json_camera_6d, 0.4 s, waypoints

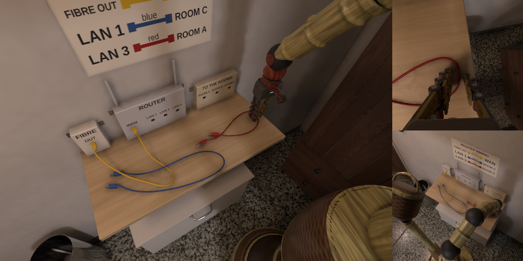R 265 -71 823, 0 58 81, 93 -30 22, 25. Camera 624, -1 -62 -78
{"arm": {"position": [0.265, -0.071, 0.823], "rotation": [-0.372, -0.755, 0.539, 0.928, -0.300, 0.220], "gripper": 0.025}}

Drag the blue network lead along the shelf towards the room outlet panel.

{"arm": {"position": [0.261, -0.084, 0.797], "rotation": [-0.448, -0.727, 0.520, 0.894, -0.355, 0.274], "gripper": 0.025}}
